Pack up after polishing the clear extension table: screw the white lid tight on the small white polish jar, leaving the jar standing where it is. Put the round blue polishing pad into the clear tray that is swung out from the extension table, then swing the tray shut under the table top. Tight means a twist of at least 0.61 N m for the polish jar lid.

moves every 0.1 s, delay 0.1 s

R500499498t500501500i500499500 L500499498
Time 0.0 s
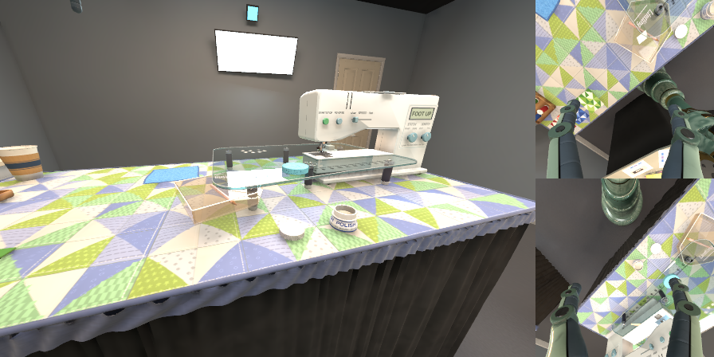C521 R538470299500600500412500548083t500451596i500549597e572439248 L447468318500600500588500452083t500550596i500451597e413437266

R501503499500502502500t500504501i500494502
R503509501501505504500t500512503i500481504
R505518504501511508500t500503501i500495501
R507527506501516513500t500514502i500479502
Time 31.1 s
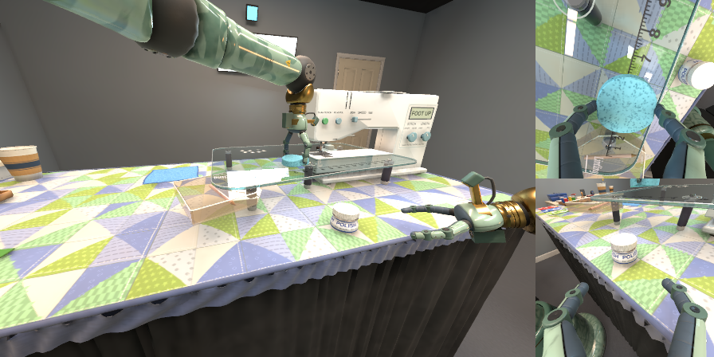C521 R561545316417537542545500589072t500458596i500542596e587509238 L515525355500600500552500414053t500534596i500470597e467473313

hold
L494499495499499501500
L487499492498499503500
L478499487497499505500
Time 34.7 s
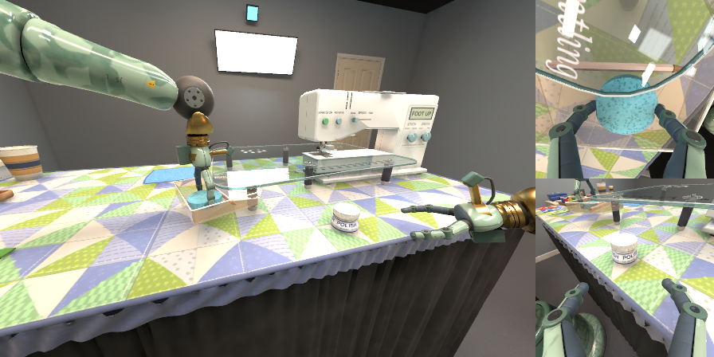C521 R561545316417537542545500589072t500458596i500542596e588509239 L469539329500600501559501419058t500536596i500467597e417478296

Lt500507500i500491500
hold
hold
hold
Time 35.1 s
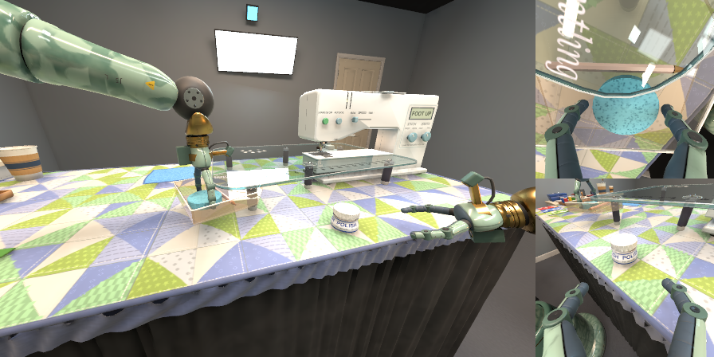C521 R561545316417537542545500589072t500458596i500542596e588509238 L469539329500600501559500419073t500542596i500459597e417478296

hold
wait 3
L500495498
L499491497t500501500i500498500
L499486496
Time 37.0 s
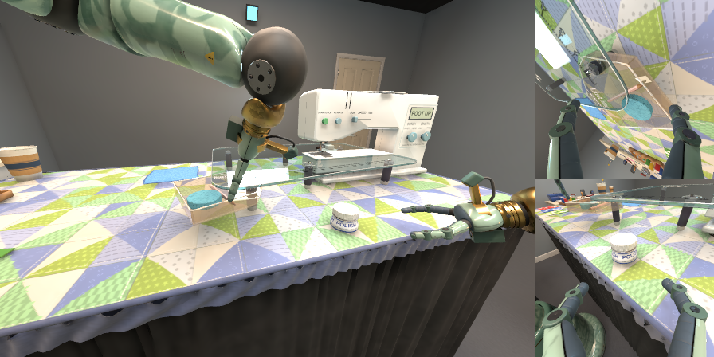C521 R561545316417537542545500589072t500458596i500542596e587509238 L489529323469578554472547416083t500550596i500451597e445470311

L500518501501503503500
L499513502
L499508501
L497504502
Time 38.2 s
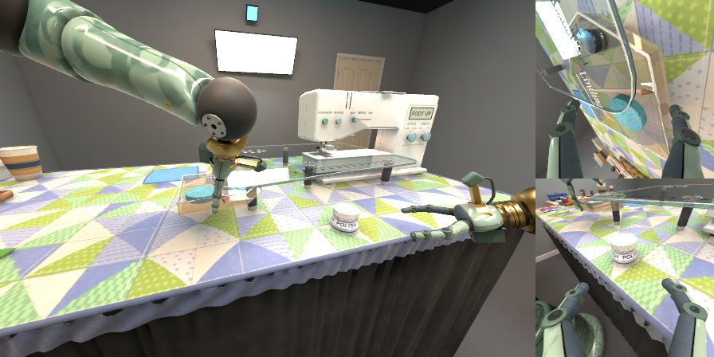C521 R561545316417537542545500589072t500458596i500542596e587509238 L476534330475576560493561421083t500550596i500451597e430475305

L475497511507490484500
L476498512506489483500
L476499513506488483500
L477500515506488482500
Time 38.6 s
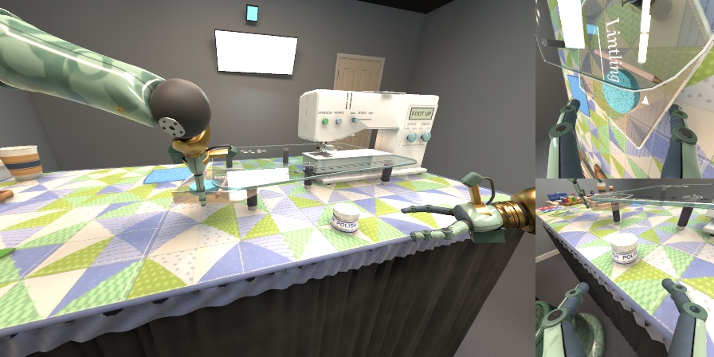C521 R561545316417537542545500589072t500458596i500542596e588509239 L465533336484575564522566428083t500550597i500451597e416479295

L479501517505488480500
L481502518505487478500
L482503519504486476500
L485505520503486474500
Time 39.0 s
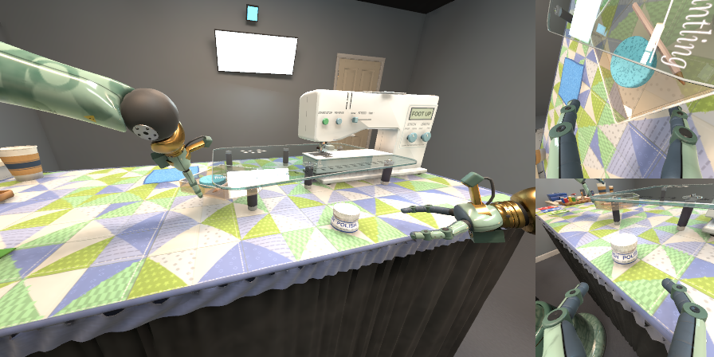C521 R561545316417537542545500589072t500458596i500542596e588509239 L455534346496573568560556443083t500550597i500451597e407481284

L488507521502485472500
L491509520500484470500
L495511519498484469500
L500511517496485469500
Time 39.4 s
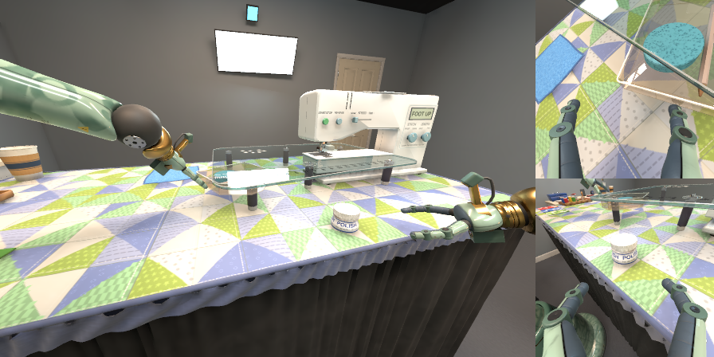C521 R561545316417537542545500589072t500458596i500542596e588509239 L451539355512571570590522462083t500550597i500451597e406482283

L503511514495485470500
L505510510494486474500
L507508506494489477500
L508507504494490479500
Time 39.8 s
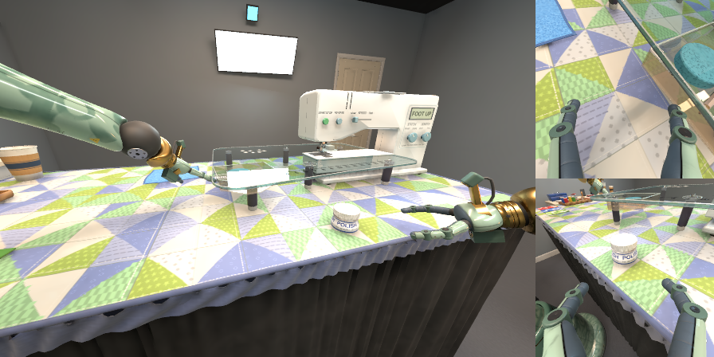C521 R561545316417537542545500589072t500458596i500542596e588509239 L453544361527569568596480482083t500549597i500451597e409482287

L508507503494491481500
L506505501495493486500
L505503500496495491500t500502499
L504501501498498495500t500503498
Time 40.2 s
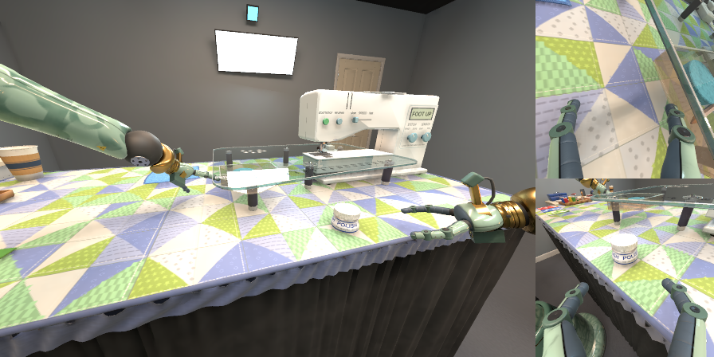C521 R561545316417537542545500589072t500458596i500542596e588509239 L455546362535567566591458495083t500546598i500451597e411483289

R501499499 Lt500505498
Lt500507497
hold
L502499499t500508496
L500498497t500509496
L496496495t500510496
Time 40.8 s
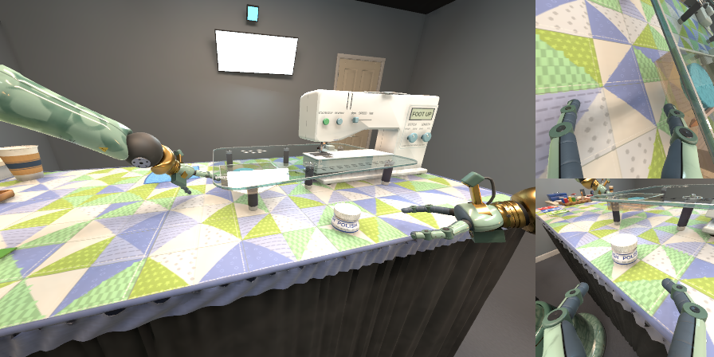C521 R561545317417537542545500589072t500458596i500542596e588509239 L455547362536567565590456495083t500546597i500451597e411483289

L490493491
L486490487t500506497
L484486484t500498501
R500499498 L485481482t500495502
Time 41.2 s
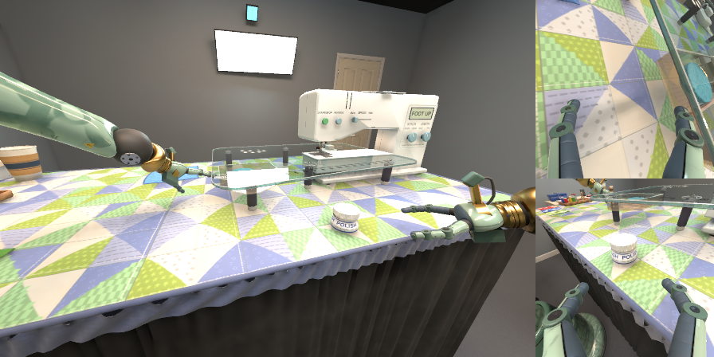C521 R561545316417537542545500589072t500458596i500542596e588509238 L450543358536567565590456495083t500555594i500451597e405482282

L489475480t500495503
L493470479
L496471480
L498475483
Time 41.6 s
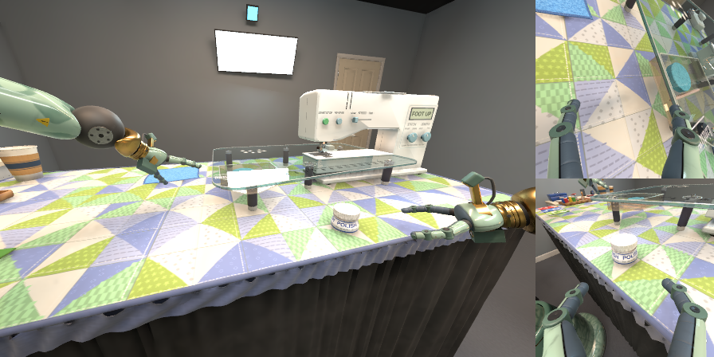C521 R561545316417537542545500589072t500458596i500542596e588509239 L446532350536567566590457495083t500550596i500451597e399481269

R500499499 L499481488
L500488492
L500494495
hold
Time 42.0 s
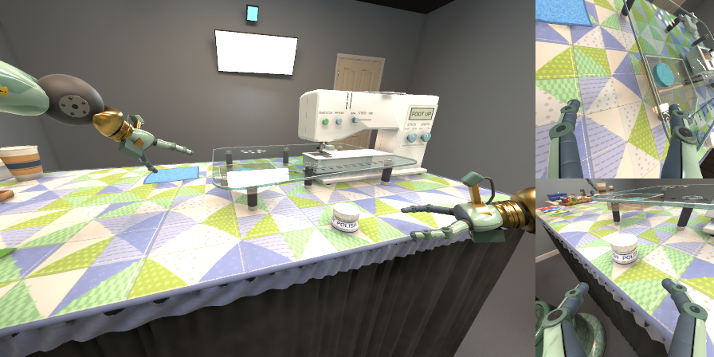C521 R561545317417537542545500589072t500458596i500542596e588509239 L445526346536567565590457495083t500550597i500451597e398481265

hold
hold
hold
hold
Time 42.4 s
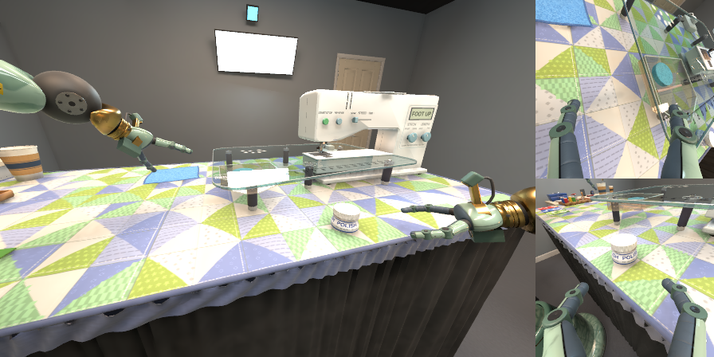C521 R561545317417537542545500589072t500458596i500542596e588509239 L445525346536567565590457495083t500550597i500451597e398481265

hold
hold
hold
hold
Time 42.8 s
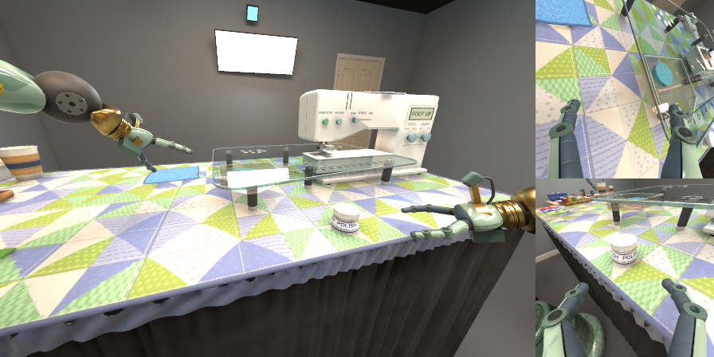C521 R561545317417537542545500589072t500458596i500542596e588509239 L445526346536567565590457495083t500550597i500451597e398481265

done
